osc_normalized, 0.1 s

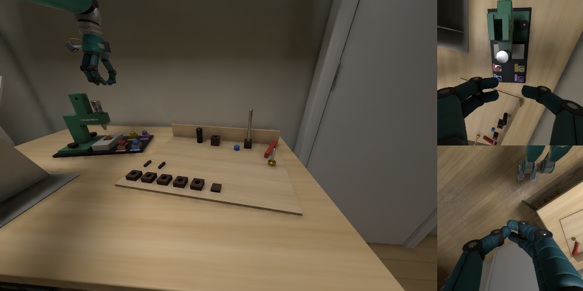R 331 -271 337, 0 0 -100, 0 100 0, 0, tips 0 -7 145, 12 3 146, -12 3 146. L 390 721 232, -5 -6 -100, 75 66 -8, 34, tips 0 26 129, 12 -25 131, -12 -25 131. Base. Head 37 26. Camera 180 56 268, 72 54 -44, 60 -80 0

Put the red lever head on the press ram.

[0.000, 0.000, 0.000, 0.000, 0.000, 0.000, 1.00, 0.000, 0.000, 0.000, 0.000, 0.000, 0.000, 0.000, 0.000, 0.000, 0.000, 0.000, 0.000, 0.000, 0.000, 0.000, 0.46, 0.000, 0.000, 0.000, 0.000, 0.000, 0.000, 0.000, 0.000, 0.000, 0.008, -0.009, -0.077, 0.000, 0.000]
